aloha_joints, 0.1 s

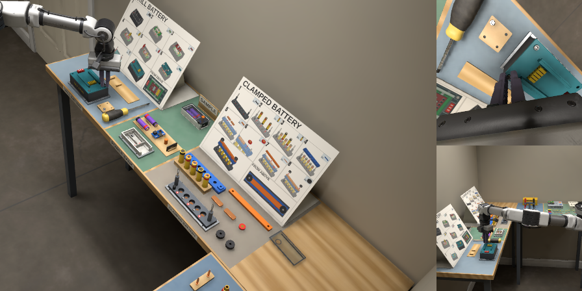R joints -33 104 99 75 -106 -85 -93, 848 -47 65, 0 0 -100, -79 61 0, 8. Torso joints 566. Base. Camera 144 -1223 1111, 56 46 -69, 74 -65 17
[-0.573, 1.814, 1.723, 1.314, -1.844, -1.492, -1.619, 0.07, 0.566, 0.000, 0.000, 0.000]

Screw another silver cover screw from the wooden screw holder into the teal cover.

[-0.578, 1.788, 1.695, 1.317, -1.811, -1.509, -1.147, 0.00, 0.567, 0.000, 0.000, 0.000]
